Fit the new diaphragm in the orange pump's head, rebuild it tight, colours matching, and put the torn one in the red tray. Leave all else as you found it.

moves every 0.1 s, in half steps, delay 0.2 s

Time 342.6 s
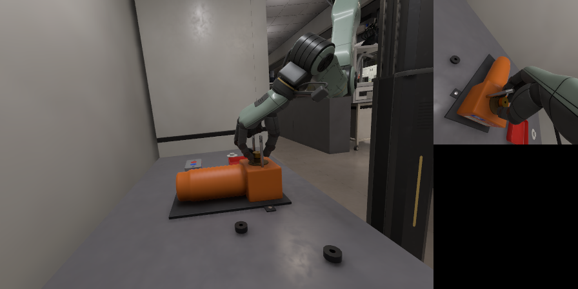C511 R527531381509594533403501525023t520534648i531578649m507576649r487550568e607485423

R497498501501524498500i500497500m501501500
R502500501499482497500i500495500
R504500500500444500500t501507499i499498499m500498499
R509500501500424500500t501516496i499495498m499492497r499501497
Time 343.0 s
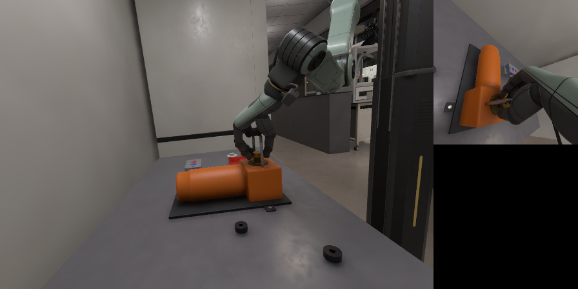C511 R526531380516594531410501544024t519533649i531575650m508577650r487548579e602481418

R508500503500418500500t502525493i498491497m499488496r500500496
R507500504500420500500t501523492i499489496
R505500503500422500500m500488496r500500497
R504500505500424500500m500488495r500500497
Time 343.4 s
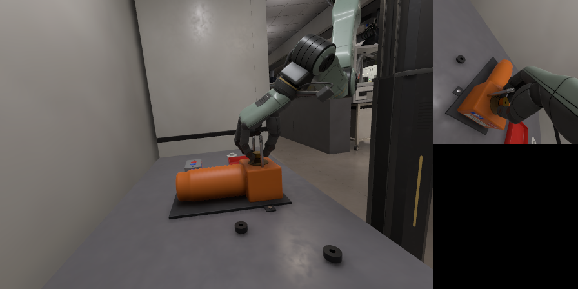C511 R527531380496594535401501486019t521537648i531575649m508575650r487549576e614490433

R504498505497428501500t500522493i498490497r500500497
R504500505497438501500t499517495i498492498m499491496r500500498
R501500503499464502500t500506499i499497500m500497499r500500501
R499500502500492500500t500499500i501500500m500501500r500500502
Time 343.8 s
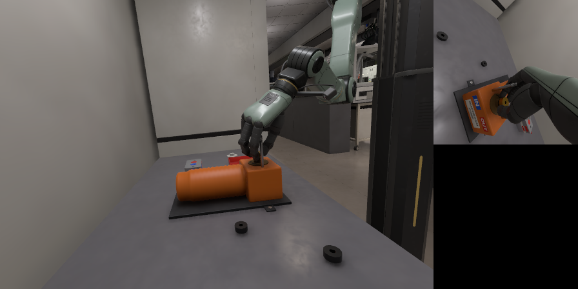C511 R528531381479594527422501438019t521537648i531575649m508575650r487549572e621495445

R497500501500526500500
R496500500500552500500t499499500i500500499m500501500
R495500497500566500500
R494500499500574500500
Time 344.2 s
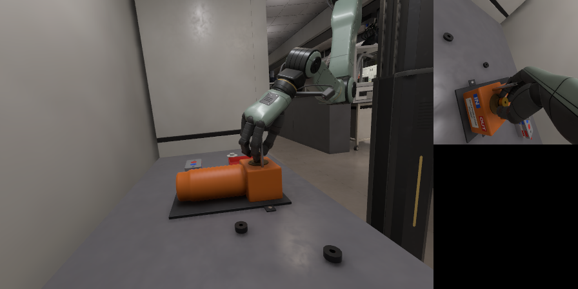C511 R527530381483594530413500451022t521535648i532576649m508577650r487549574e620494442

R494500499500578500500
R495500497500578500500t501502499
R494498499500580500500
R493498500501580498500
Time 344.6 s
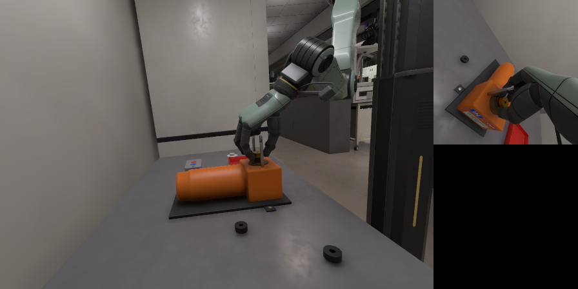C511 R527531381503594534400500507023t521534649i531577649m508577650r487549574e611488428

R494498501501564498500t499499500i499503501m500497500r500500505
R497498501502532501500t499507499i499500500m500496499r500500504
R500498500500492500500t500516496i499495499m500492497r500501500
R506500499500450500500t502525492i499489497m499489495r500500496
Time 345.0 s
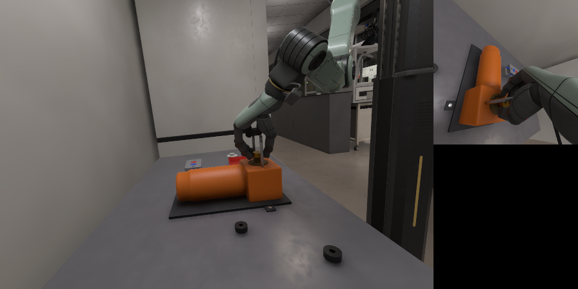C511 R526531380517594530413500550024t520534648i530578649m508575650r487548578e601479417

R507500500500426500500
R504498500500418500500t502523493i499491498m499488495r500500497
R504500500500418500500i498490497r500500497
R503500502498420499500t501522493r500501497
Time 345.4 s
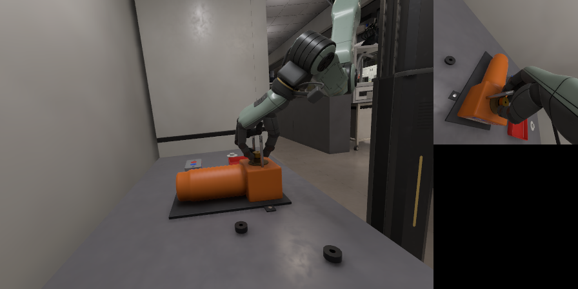C511 R527531380502594535400501504019t521537648i531576649m507575650r487549574e611488428

R505500503498424499500r500501497
R505500503499430502500r500501497
R502500504499434502500t500519494i499491498m500491496
R501498503497458501500t500508498i500496499m500496498r500499500
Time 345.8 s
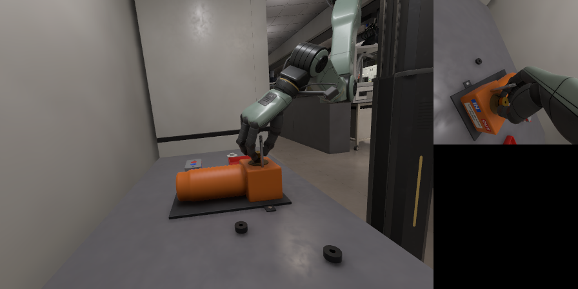C511 R527531381483594531414501449019t521537648i530576649m507574650r487550570e620494442

Rt500499500i500501500m500501500r500499502
R498500499500520500500r500500502
R498500496500550500500t499500500m500501500
R497500498500564500500
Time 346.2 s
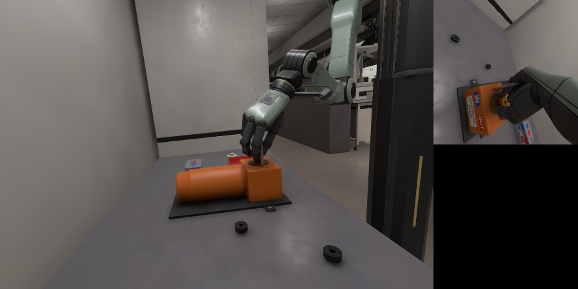C511 R527530381479594528421501439022t522535648i530577649m507576650r487549571e621495444

R495500497500572500500t500501500
R495500497500576500500
R494500499502578501500
R494500499503580499500t501501499
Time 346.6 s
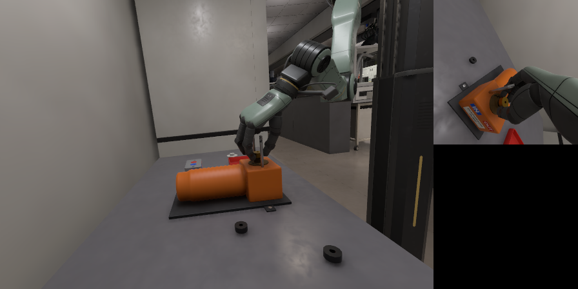C511 R527531380497594534401500489023t521534649i530578649m507576650r487550571e614490433

R494498499501582498500t501502499i499500500
R494498501500570500500t499500500i500502500m501498500r500499509
R496498502500538500500t499505499i500499500m501497499r500499508
R500498500500500500500t500515496i500494498m500493497r500500503
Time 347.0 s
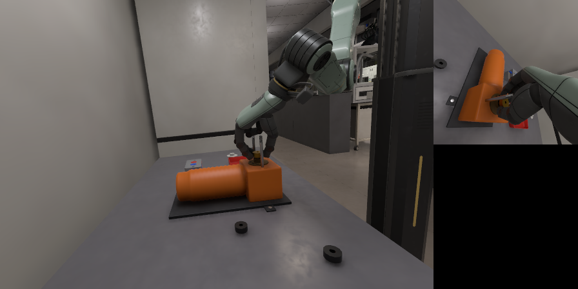C511 R527531380516594530411500546024t521534648i530578649m507576650r487549573e602481418

R504498500500458500500t503525492i499489497m499489495r500500496
R506498499500430500500r500500496
R504498500500420500500r500500497
R504500500500418500500t501522493i499490497m500489495r500500497
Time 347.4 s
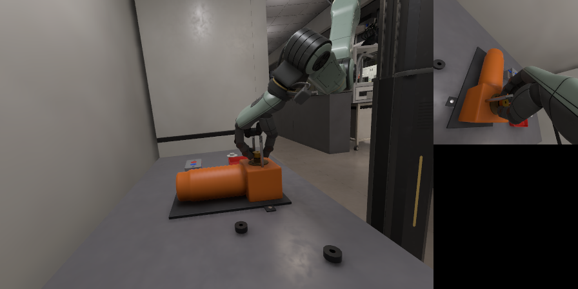C511 R527531380508594533403501523019t521537648i530576649m507575649r487549575e607485424

R506500501500420500500r500501497
R505498503499424502500r500501497
R503498502499428502500r500501497
R503500502500432500500t500521494i499491498m500490496r500501497
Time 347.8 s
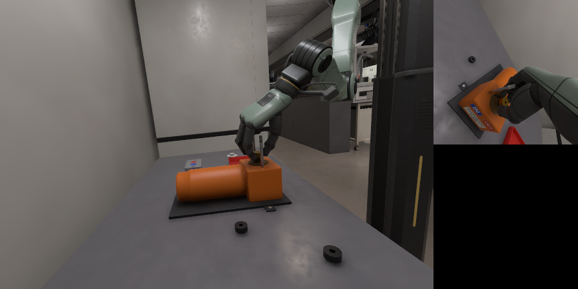C511 R527530381488594533407501463019t521537648i530576649m508575649r487550571e618493439

R502498504498454499500t500510497i499496499m500495498r500500499
Rt501500500i500501500m500499500r500499502
R498500499500514500500t500499500m500500499
R498500496500544500500m500501500r500500502
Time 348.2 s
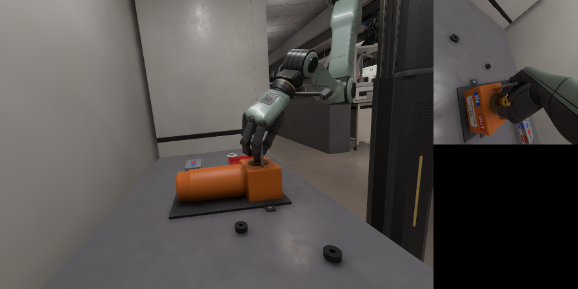C511 R527530381478594526425501434021t522536648i530577649m508575650r487550569e622495445

R497500498500562500500
R495500497500572500500
R495502497502576501500
R495500497502578501500
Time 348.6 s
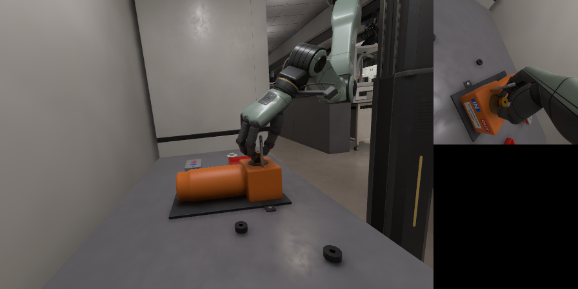C511 R527530381491594533404501471023t521535648i531578649m508577650r487550571e617492437

R494498499500582500500t501502499
R493498500501582498500
R493498500501576498500t499500500i500501501r500499508
R496498502502546501500t499499501i500503501
